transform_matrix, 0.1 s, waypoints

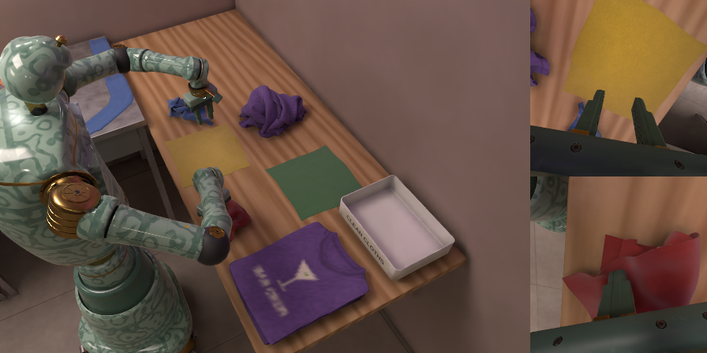R 394 -128 816, 2 0 -100, 90 44 1, 0. L 500 198 964, 0 0 -100, -98 -19 0, 37. Base. Camera 207 -928 1984, 27 59 -77, 89 -45 -3
right matrix: -0.444 0.896 0.017 0.394 0.896 0.444 0.000 -0.128 -0.008 0.015 -1.000 0.816; gripper: 0.000
left matrix: 0.186 -0.982 0.004 0.500 -0.983 -0.186 0.001 0.198 0.000 -0.005 -1.000 0.964; gripper: 0.037
base: 0.000 0.000 0.000

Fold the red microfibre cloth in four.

right matrix: -0.370 0.929 0.018 0.369 0.929 0.370 0.000 -0.152 -0.007 0.017 -1.000 0.815; gripper: 0.001
left matrix: 0.186 -0.982 0.004 0.500 -0.982 -0.186 0.001 0.198 -0.001 -0.005 -1.000 0.964
